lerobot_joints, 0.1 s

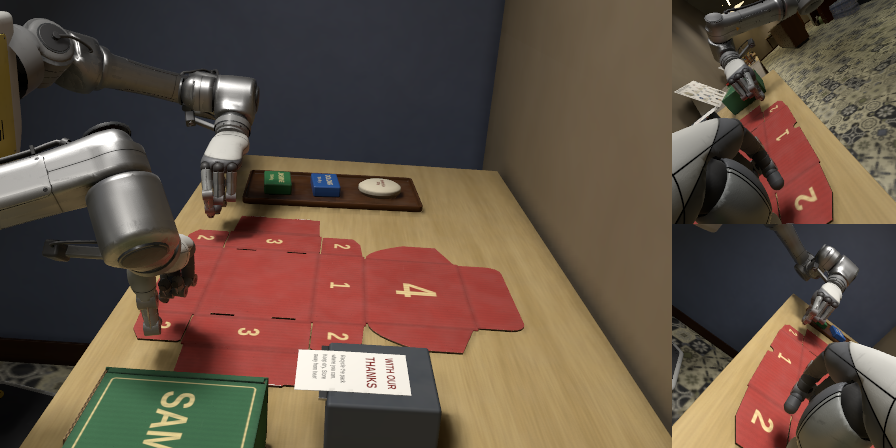R joints 54 59 -38 92 122 -83 -65, 605 -233 37, -6 21 -98, -25 94 21, 21, tips 15 25 122, 17 76 123, 7 47 80, -11 44 71. L joints 41 64 -39 135 82 -54 -4, 507 125 37, 6 -20 -98, -26 94 -21, 20, tips 16 -25 122, 17 -76 123, 7 -47 80, -11 -44 72. Torso joints 547. Base. Camera 1029 -963 473, -25 90 -35, 96 29 6
{"right_j1.pos": 54.0, "right_j2.pos": 59.0, "right_j3.pos": -38.4, "right_j4.pos": 92.1, "right_j5.pos": 122.2, "right_j6.pos": -83.1, "right_j7.pos": -64.7, "right_grip.pos": 20, "right_thumb_x.pos": 15.5, "right_thumb_y.pos": 24.9, "right_thumb_z.pos": 121.9, "right_index_x.pos": 17.2, "right_index_y.pos": 76.5, "right_index_z.pos": 123.2, "right_middle_x.pos": 6.7, "right_middle_y.pos": 47.1, "right_middle_z.pos": 80.1, "right_ring_x.pos": -10.7, "right_ring_y.pos": 43.5, "right_ring_z.pos": 71.5, "left_j1.pos": 40.7, "left_j2.pos": 63.9, "left_j3.pos": -38.9, "left_j4.pos": 134.7, "left_j5.pos": 82.4, "left_j6.pos": -53.5, "left_j7.pos": -4.4, "left_grip.pos": 19, "left_thumb_x.pos": 15.6, "left_thumb_y.pos": -25.3, "left_thumb_z.pos": 121.7, "left_index_x.pos": 17.2, "left_index_y.pos": -76.4, "left_index_z.pos": 123.2, "left_middle_x.pos": 6.8, "left_middle_y.pos": -46.9, "left_middle_z.pos": 80.4, "left_ring_x.pos": -10.8, "left_ring_y.pos": -43.6, "left_ring_z.pos": 71.5, "t1.pos": 547.1, "forward.pos": 0.0, "left.pos": 0.0, "turn_left.pos": 0.0}

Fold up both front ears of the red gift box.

{"right_j1.pos": 53.1, "right_j2.pos": 58.5, "right_j3.pos": -38.6, "right_j4.pos": 91.7, "right_j5.pos": 121.5, "right_j6.pos": -82.8, "right_j7.pos": -65.6, "right_grip.pos": 10, "right_thumb_x.pos": 15.5, "right_thumb_y.pos": 33.9, "right_thumb_z.pos": 119.9, "right_index_x.pos": 18.2, "right_index_y.pos": 67.5, "right_index_z.pos": 120.2, "right_middle_x.pos": 6.7, "right_middle_y.pos": 47.1, "right_middle_z.pos": 78.1, "right_ring_x.pos": -10.7, "right_ring_y.pos": 43.5, "right_ring_z.pos": 69.5, "left_j1.pos": 39.5, "left_j2.pos": 63.4, "left_j3.pos": -39.6, "left_j4.pos": 134.5, "left_j5.pos": 81.1, "left_j6.pos": -52.9, "left_j7.pos": -5.1, "left_grip.pos": 10, "left_thumb_x.pos": 15.6, "left_thumb_y.pos": -34.3, "left_thumb_z.pos": 120.7, "left_index_x.pos": 18.2, "left_index_y.pos": -67.4, "left_index_z.pos": 121.2, "left_middle_x.pos": 6.8, "left_middle_y.pos": -46.9, "left_middle_z.pos": 77.4, "left_ring_x.pos": -10.8, "left_ring_y.pos": -43.6, "left_ring_z.pos": 69.5, "t1.pos": 547.0, "forward.pos": 0.1, "left.pos": -0.1, "turn_left.pos": 0.0}
